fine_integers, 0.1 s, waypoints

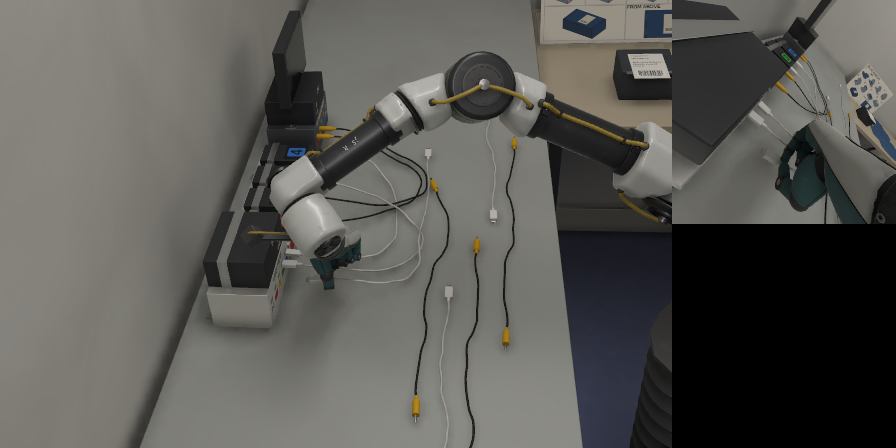R 424 -571 891, -3 4 -100, -75 -66 0, 0, tips 17 39 107, 19 52 109, 6 45 64, -10 43 57, -21 41 52. Base. Camera 1056 246 1815, -49 -62 -62, -74 67 -8
42393,-57057,89117,-28396,12785,768,0,1670,3906,10677,1894,5212,10928,639,4493,6375,-997,4254,5676,-2145,4120,5152,0,0,0

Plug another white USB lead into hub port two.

42998,-57878,88917,-28372,12971,708,90,2270,6806,8177,2594,2512,8128,639,4493,6275,-1008,4268,5651,-2166,4099,5249,-28,2,-1
